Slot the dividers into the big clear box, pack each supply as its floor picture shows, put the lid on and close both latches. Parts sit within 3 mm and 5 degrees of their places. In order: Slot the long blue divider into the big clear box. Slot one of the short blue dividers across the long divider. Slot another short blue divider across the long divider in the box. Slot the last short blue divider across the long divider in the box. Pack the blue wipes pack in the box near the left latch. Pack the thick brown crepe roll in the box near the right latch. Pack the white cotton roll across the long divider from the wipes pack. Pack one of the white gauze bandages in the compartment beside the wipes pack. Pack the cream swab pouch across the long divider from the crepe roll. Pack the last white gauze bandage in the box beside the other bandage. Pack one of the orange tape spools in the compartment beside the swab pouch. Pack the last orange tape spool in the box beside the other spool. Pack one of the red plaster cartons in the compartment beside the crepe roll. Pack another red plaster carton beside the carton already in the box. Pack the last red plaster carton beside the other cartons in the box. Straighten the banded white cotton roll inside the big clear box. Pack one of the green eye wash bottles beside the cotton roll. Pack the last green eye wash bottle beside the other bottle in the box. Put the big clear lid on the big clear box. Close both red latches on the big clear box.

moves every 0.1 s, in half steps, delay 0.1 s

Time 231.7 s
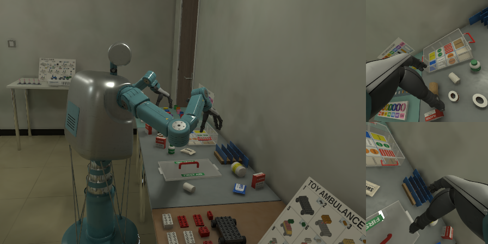C518 R543624617500600500580500560096t515488623i521606624m504606625e501605539 L475624709500600499420500440096t515512623i521394624m504394625e411610742

hold
hold
hold
hold
hold
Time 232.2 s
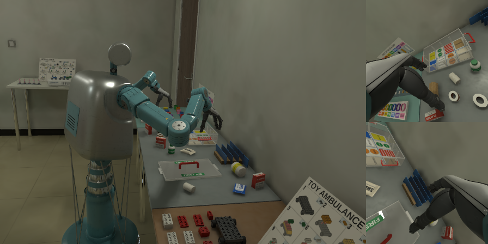C518 R543624616500600500580500560096t515488623i521606624m504606625e501605539 L475624709500600499420500440096t515512623i521394624m504394625e411610742

B497492501
B493479501
B490469502
B490470502
B493481501
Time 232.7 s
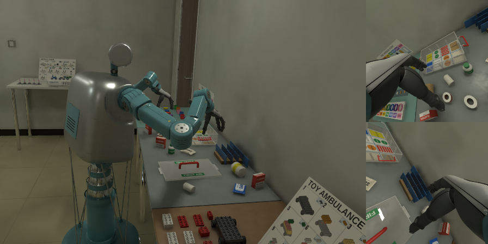C518 R547624606500600500580500560096t515488623i521606624m504606625e505605528 L478623698500600500420500440096t515512623i521394624m504394625e414610731

hold
hold
hold
hold
hold
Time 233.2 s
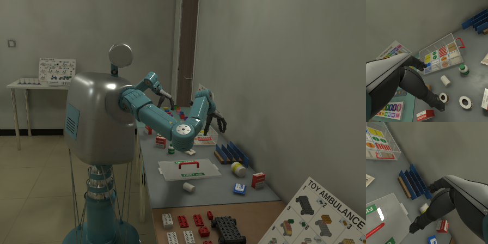C518 R547624605500600500580500560096t515488623i521606624m504606625e506605527 L478624697500600499420500440096t515512623i521394624m504394625e415610730

hold
B500499500
B497491500
B492479499
B489472499
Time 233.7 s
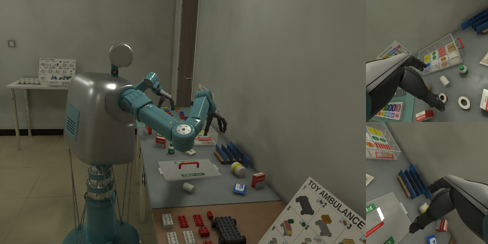C518 R548624599500600499580500560096t515488623i521606624m504606625e507605523 L480624691500600499420499440096t515512623i521394624m504394625e416610726

B491475499
B495488500
hold
hold
hold
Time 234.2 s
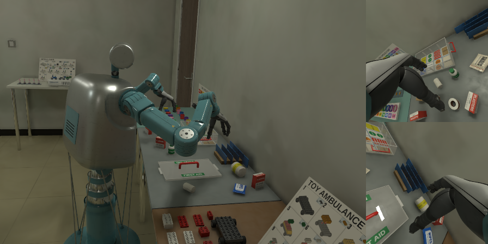C518 R550624594500600500580500560096t515488623i521606624m504606625e509605516 L481624686500600499420500440096t515512623i521394624m504394625e418610719

hold
hold
hold
B498496500
B493485500
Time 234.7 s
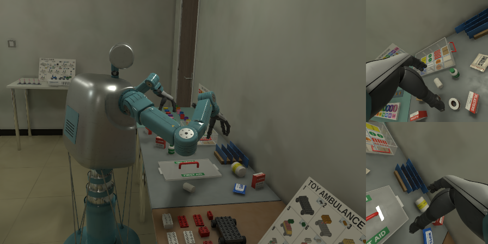C518 R550624594500600500580500560096t515488623i521606624m504606625e509605515 L481624686500600499420500440096t515512623i521394624m504394625e418610718

B488473500
B486468500
B488473500
B494486500
hold
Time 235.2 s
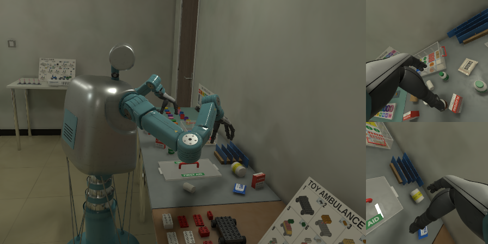C518 R553624579500600500580500560096t515488623i521606624m504606625e512605501 L485623671500600500420500440096t515512623i521394624m504394625e422610704

hold
hold
hold
hold
hold
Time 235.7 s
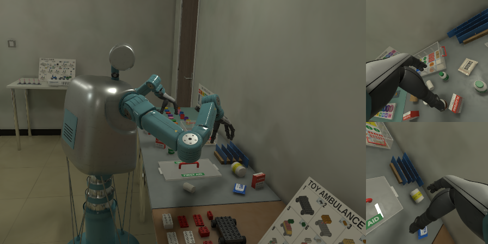C518 R553624580500600500580500560096t515488623i521606624m504606625e512605502 L485624672500600499420500440096t515512623i521394624m504394625e421610705

hold
hold
B500500498
B500500491
B500500480
B500500469
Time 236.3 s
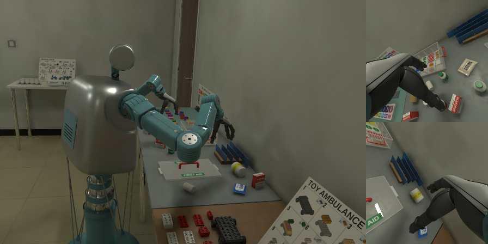C518 R553624577500600500581500559096t515488623i521606624m504606625e509605499 L486624671500600499419500441096t515512623i521394624m504394625e425610704

B500500459
B499500450
B499500442
B499500435
B500501430
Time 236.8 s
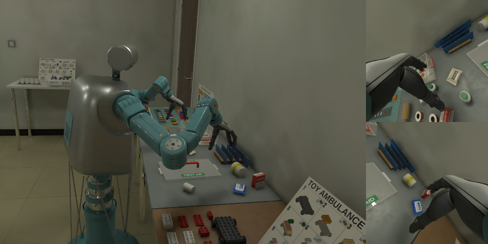C518 R549624549500600500590500543096t515488623i521606624m504606625e490605479 L501624654500600499410500457096t515512623i521394624m504394625e448610697

B500501426
B499500423
B499500423
B499500424
B499500426
